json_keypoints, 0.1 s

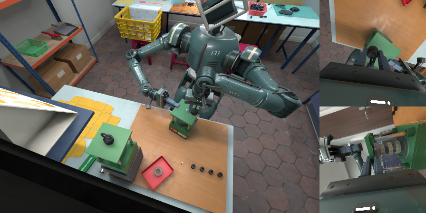R 416 34 194, -4 100 0, 0 0 -100, 9. L 427 136 256, -1 1 -100, 42 -91 -1, 31. Base. Camera 823 243 816, -46 -37 -81, -61 79 -1
{"right": {"points": [420.4, -85.8, 193.8, 415.9, 34.1, 208.9, 416.0, 34.2, 179.7]}, "left": {"points": [427.4, 135.0, 375.6, 437.4, 113.1, 255.4, 416.1, 159.0, 255.9]}, "base": [0.0, 0.0, 0.000]}

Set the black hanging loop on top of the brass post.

{"right": {"points": [420.4, -85.7, 193.5, 415.9, 34.2, 203.7, 416.0, 34.2, 183.7]}, "left": {"points": [420.0, 115.3, 372.1, 431.4, 99.5, 252.0, 408.9, 132.3, 252.2]}, "base": [-0.1, 0.1, 0.000]}
